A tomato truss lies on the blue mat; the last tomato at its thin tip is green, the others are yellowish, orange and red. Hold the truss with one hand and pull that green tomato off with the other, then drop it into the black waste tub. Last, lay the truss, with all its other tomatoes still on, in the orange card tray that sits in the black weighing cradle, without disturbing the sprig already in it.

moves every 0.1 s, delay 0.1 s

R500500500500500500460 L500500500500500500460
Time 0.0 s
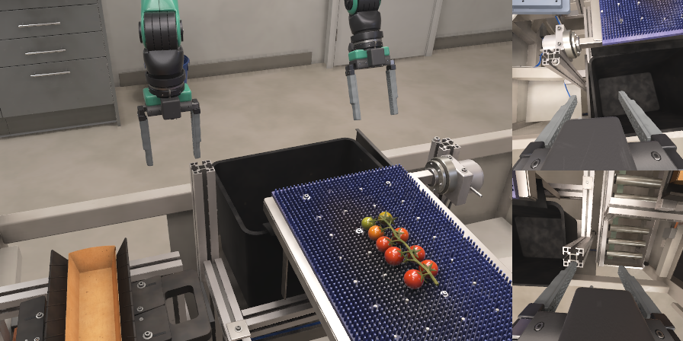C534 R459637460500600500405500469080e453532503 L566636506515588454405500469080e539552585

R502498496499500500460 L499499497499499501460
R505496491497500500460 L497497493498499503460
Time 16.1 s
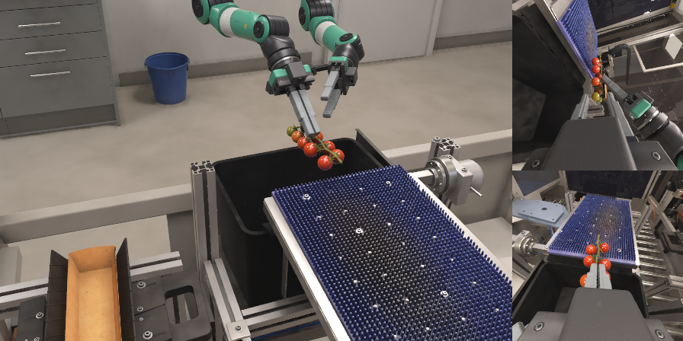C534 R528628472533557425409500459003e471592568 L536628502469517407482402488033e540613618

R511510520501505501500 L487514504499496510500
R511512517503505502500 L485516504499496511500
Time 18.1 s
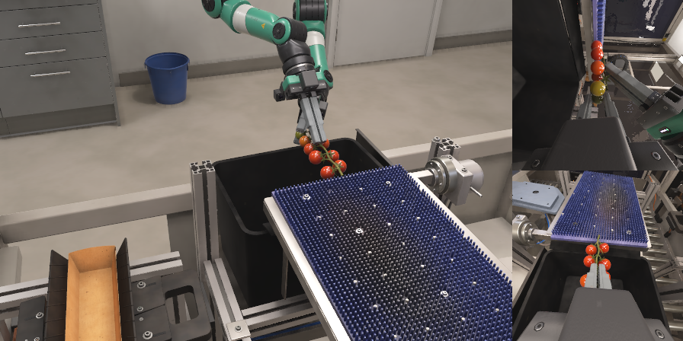C534 R532637480525566429406499466003e477588569 L522641492476506403512401491020e534607605

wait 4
R501500499
hold
hold
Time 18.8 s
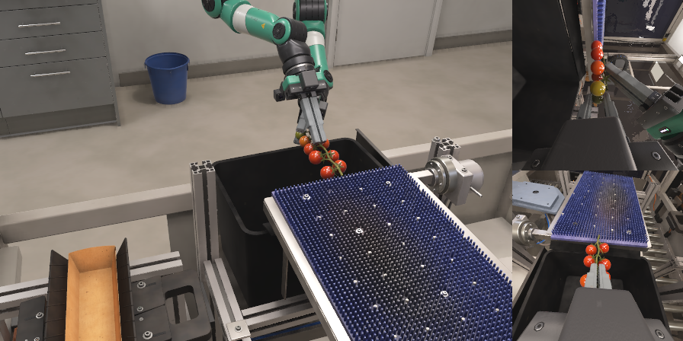C534 R532637479525566429406499466003e477588569 L522641492476506403512401490020e534607605

hold
R500500499 L500498500
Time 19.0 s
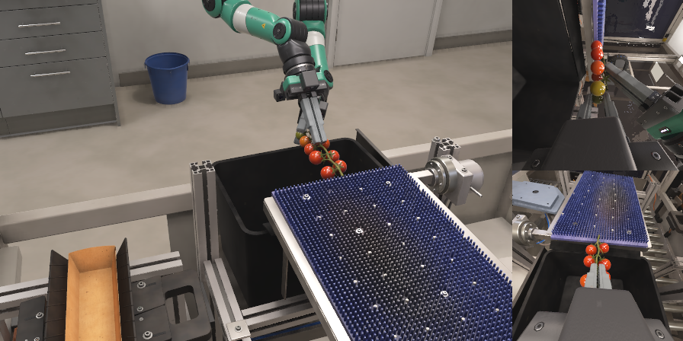C534 R532637479525566429406499466003e478588569 L522641492476506403512401490020e534607605

L500496500
R500501499 L500493499
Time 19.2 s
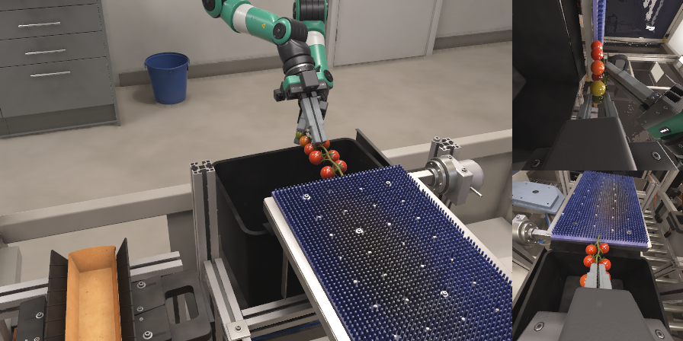C534 R533637479525566430406499466003e478588569 L522641492476507403512401490020e534607605

L500491499
R500504500 L500489499
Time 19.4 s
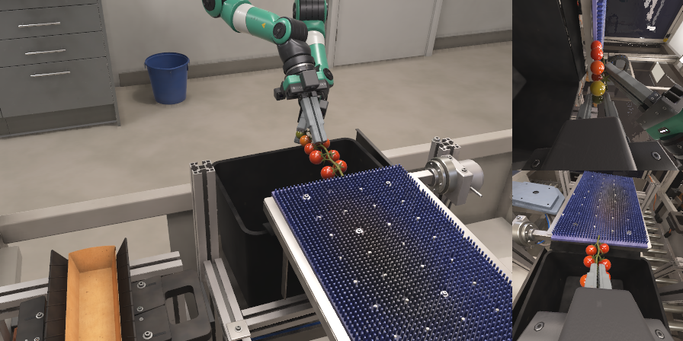C534 R533637479525566429406499466003e478588568 L522640492476507403512401489020e534607606

L500487499
L500487499
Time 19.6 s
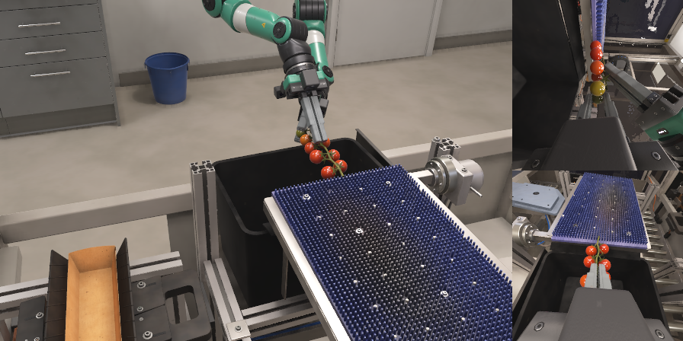C534 R533636479525566429406499466003e478588568 L522639492476508403513402488020e534608607

R499508501501500501500 L500487499
L501495500
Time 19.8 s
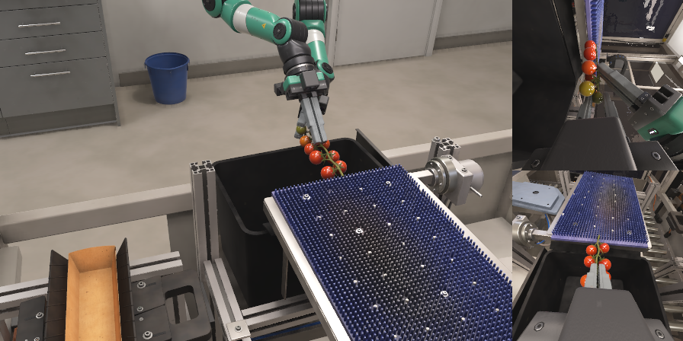C534 R533638479525566429406499466003e478588569 L522636491476507403512401490020e534608607

hold
hold
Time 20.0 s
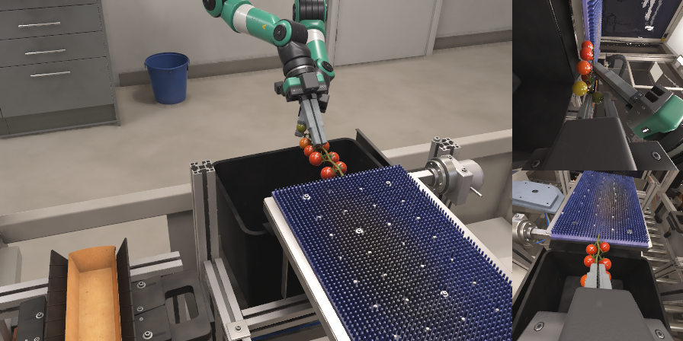C534 R533638479525566429406498466003e478588568 L522636492476506403512401491020e534608608

hold
L501500506
L503500513
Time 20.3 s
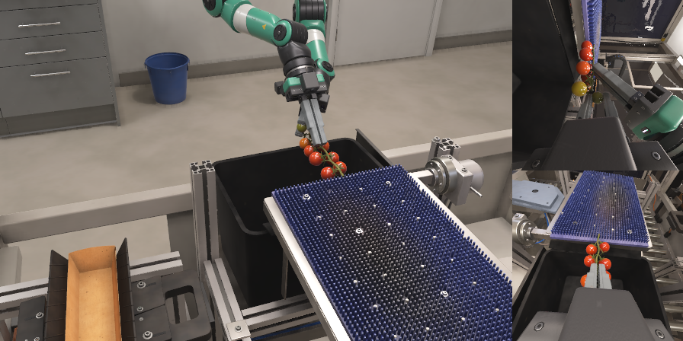C534 R533638479525566429406498466003e478587568 L523636492476506403512401491020e534608608

R500500500 L507499524
L509498530500500499500
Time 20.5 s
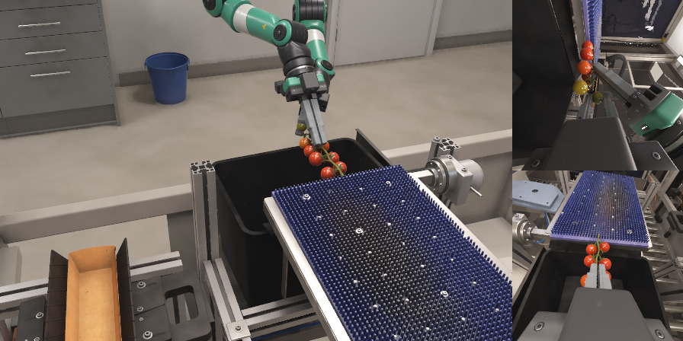C534 R533638479525566429406498466003e478587568 L523636494476507403512401490020e534611613

L510496530500501494500
R500499500 L510495524499502489500
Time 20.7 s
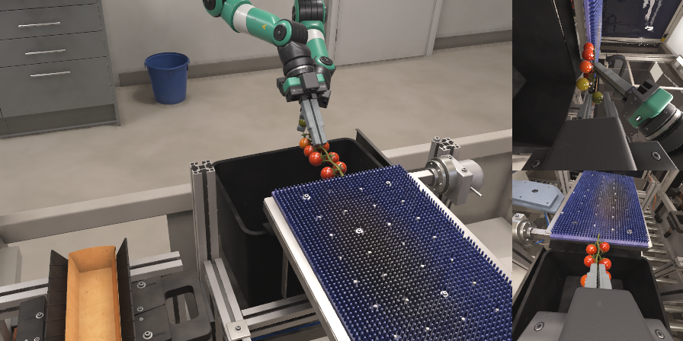C534 R533638479525566429406498466003e478587568 L524636499476507403512401490020e534613617

R498495498498500499500 L509495512499503485500
R497488497496500498500 L507496501500504482500
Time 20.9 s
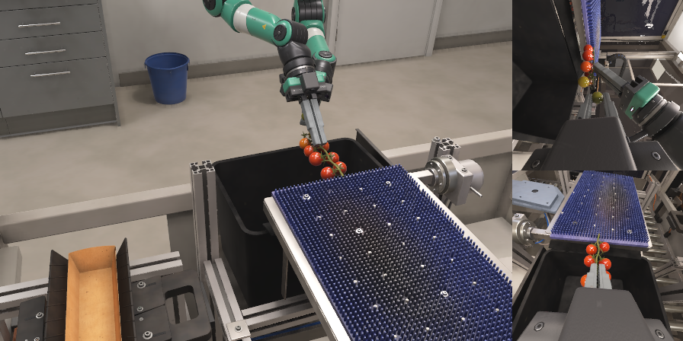C534 R533638479525566429406498466003e478587568 L526635504476509403505401490020e535615623

R493478494491500497500 L506496495500504480500
R489470491488500496500 L506497493500504480500
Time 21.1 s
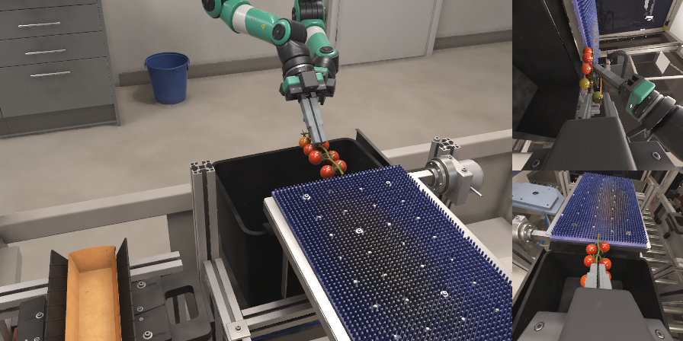C534 R532637479525565428406499466003e477589569 L527634505474511404494401490020e535615624

R478470484488500497500 L506497494500504480500
R466476477490501497500 L506497494500504480500
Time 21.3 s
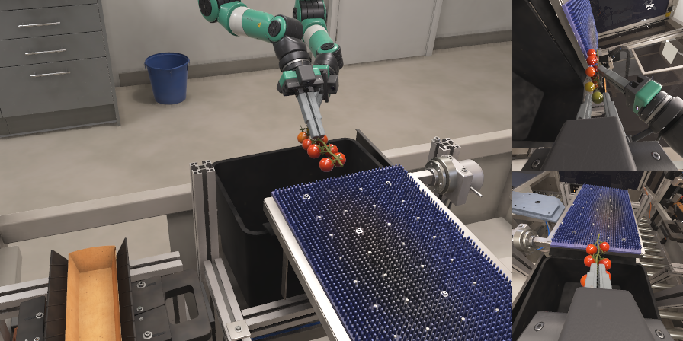C534 R530631477527559424406499466003e474593571 L529633504474515405481402490020e536615622

R454488471495501499500 L507497493500504480500
R447499470500501501500 L507497493501504480500
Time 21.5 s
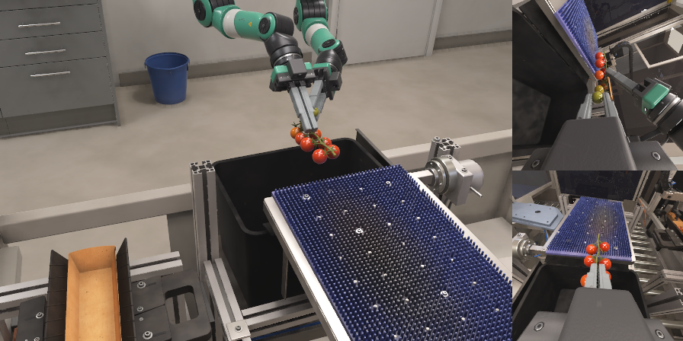C534 R525626473528553420406498466003e471595571 L530633503473518405468406491020e536614621

R443504471502501502500 L507497493501504480500
R442504472502502501500 L506496494500504480500
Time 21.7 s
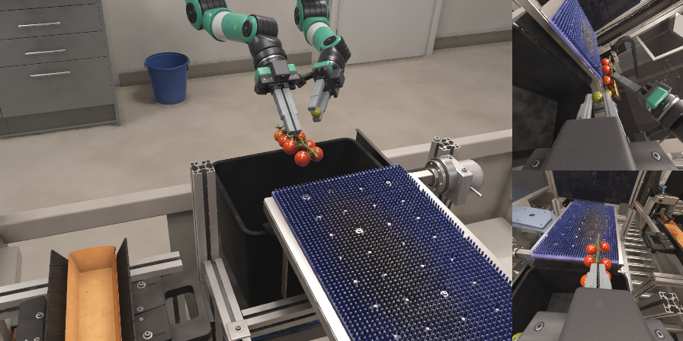C534 R513626466527553420406498467003e464596567 L531632501473524407453412491020e537613618

R440503475502502500500 L506497494500504480500
R440502478 L506497494500503480500
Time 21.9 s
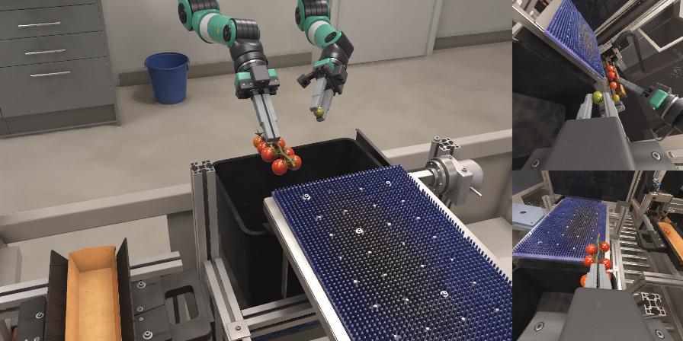C534 R505627462526554420406498467003e462596566 L532632500474527407445417492020e537613618

R439500480501501500500 L507497493500503480500
R438499481500501500500 L507496494500504480500
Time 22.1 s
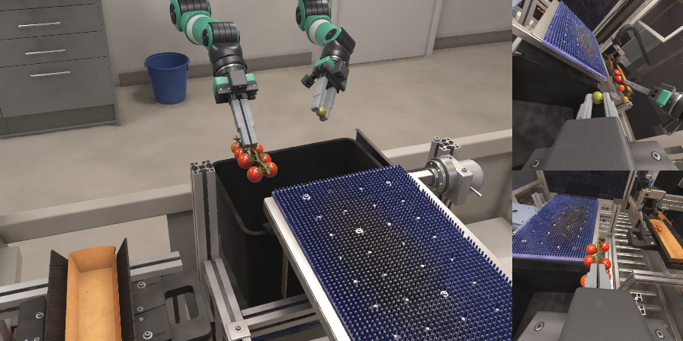C534 R494627457526555421405498468003e457596563 L533631499475530408434425493020e538612616

R437498484499501500500 L507496494500504480500
R437498487498502500500 L507496494500504480500
